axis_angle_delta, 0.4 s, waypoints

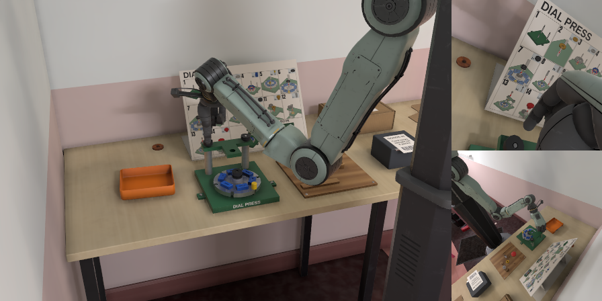R 637 123 935, 2 2 -100, 82 -57 1, 23, tips 19 27 148, 20 86 150, 8 52 89, -13 48 80. Base. Camera -532 768 1588, 76 -45 -47, -52 -85 -1

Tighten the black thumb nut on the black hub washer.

position: -1.9 -0.5 -0.1; rotation: 0.09 -0.04 -1.00 15.3; gripper: 2.4; thumb: 0.0 -0.1 0.0; index: 0.0 0.0 0.0; middle: 0.0 0.0 0.1; ring: 0.0 0.0 0.0
base: 0.0 0.0 0.0
